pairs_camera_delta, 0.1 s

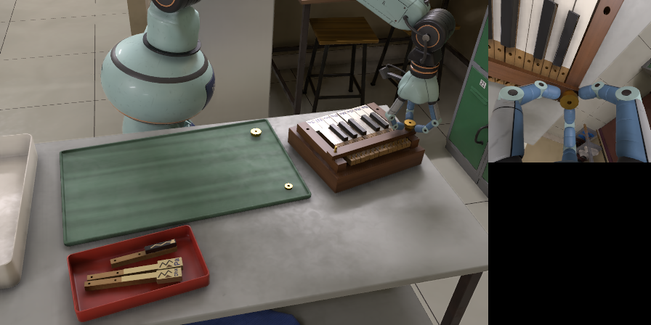R 398 -86 1276, -1 78 63, 95 -19 24, 30, tips 0 -24 132, 20 12 133, -20 11 133. Base. Camera 818, 1 -78 -63

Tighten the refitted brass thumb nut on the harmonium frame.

position x=+0 y=-1 z=+1 rotation rx=-0.1 ry=-19.8 rz=-16.1 grip=-1 thumb thumb_x=+0 thumb_y=+0 thumb_z=+0 index index_x=+0 index_y=+0 index_z=+0 middle middle_x=+0 middle_y=+0 middle_z=+0 | base forward=+0 left=+0 turn_left=+0.0
